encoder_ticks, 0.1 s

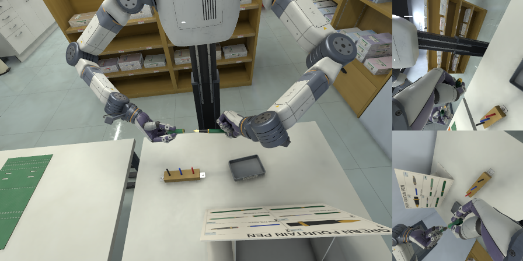R joints 0 58 -31 116 -85 32 -85, 423 -129 238, 13 99 7, 42 1 -91, 6, tips 15 37 125, 25 56 126, 6 59 125, -10 43 56, -22 41 51. L joints 58 29 -74 80 -64 91 30, 438 43 212, -7 -63 -77, 100 -6 -4, 0, tips 36 -60 113, 21 -42 66, 5 -40 64, -10 -37 59, -22 -37 55. Torso joints 908. Base. Camera 863 4 755, -64 -7 -76, 2 99 -11
2046,2705,1691,3369,1079,2411,1076,6,15,37,125,25,56,126,6,59,125,-10,43,56,-22,41,51,2705,2380,1202,2963,1319,3087,2392,0,36,-60,113,21,-42,66,5,-40,64,-10,-37,59,-22,-37,55,908,0,0,2048

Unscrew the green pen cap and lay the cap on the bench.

1972,2694,1741,3348,1236,2422,1137,0,18,51,121,22,47,122,6,54,123,-10,43,56,-21,41,51,2705,2381,1202,2963,1319,3087,2392,0,31,-78,100,20,-40,65,5,-40,64,-9,-37,59,-22,-37,55,908,0,0,2048
